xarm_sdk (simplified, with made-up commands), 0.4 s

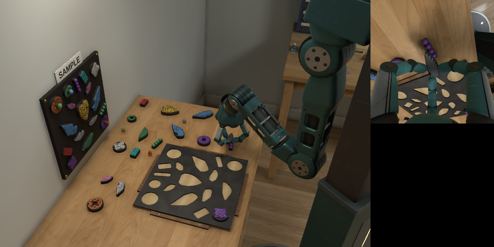R 354 46 49, 0 0 -100, -96 27 -1, 25, tips 0 -22 136, 19 11 137, -17 10 135. Base. Camera -417 723 906, 67 -43 -61, -54 -84 0
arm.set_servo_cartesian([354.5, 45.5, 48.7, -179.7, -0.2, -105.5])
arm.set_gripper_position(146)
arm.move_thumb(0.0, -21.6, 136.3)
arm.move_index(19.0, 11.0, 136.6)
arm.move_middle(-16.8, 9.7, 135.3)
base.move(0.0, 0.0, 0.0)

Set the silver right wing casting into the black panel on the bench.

arm.set_servo_cartesian([296.5, 133.7, 47.9, -180.1, -0.1, -98.7])
arm.set_gripper_position(57)
arm.move_thumb(0.0, -15.6, 133.3)
arm.move_index(11.5, 6.5, 131.7)
arm.move_middle(-11.5, 6.8, 132.3)
base.move(0.2, 0.0, 0.0)
